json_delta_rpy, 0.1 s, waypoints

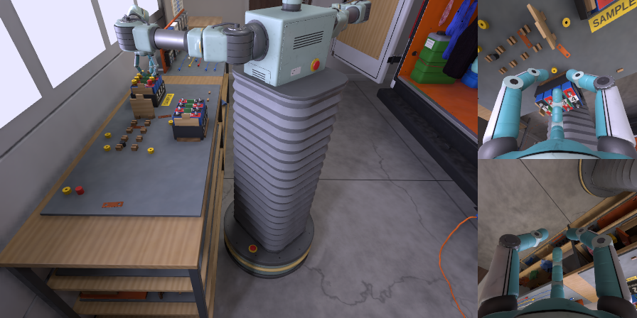R 329 -422 232, 0 0 -100, 33 94 0, 34, tips 0 -25 146, 22 12 147, -22 12 147. L 581 321 262, 0 0 -100, 77 -63 0, 34, tips 0 25 147, 21 -12 147, -21 -12 147. Base. Camera -625 749 729, 60 -49 -64, -63 -78 1

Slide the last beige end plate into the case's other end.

{"right": {"position": {"x": -0.3, "y": 0.5, "z": 0.3}, "rotation": {"roll": -0.3, "pitch": 0.0, "yaw": -0.2}, "thumb": {"thumb_x": 0.0, "thumb_y": 0.3, "thumb_z": 0.0}, "index": {"index_x": 0.4, "index_y": 0.6, "index_z": 0.0}, "middle": {"middle_x": -0.7, "middle_y": 0.5, "middle_z": 0.1}}, "left": {"position": {"x": 22.7, "y": 27.5, "z": -30.4}, "rotation": {"roll": -0.5, "pitch": -0.1, "yaw": -0.1}, "thumb": {"thumb_x": 0.0, "thumb_y": 0.5, "thumb_z": -0.2}, "index": {"index_x": 0.3, "index_y": -0.2, "index_z": 0.1}, "middle": {"middle_x": -0.2, "middle_y": -0.2, "middle_z": 0.1}}, "base": {"forward": 0.0, "left": -0.2, "turn_left": 0.0}}
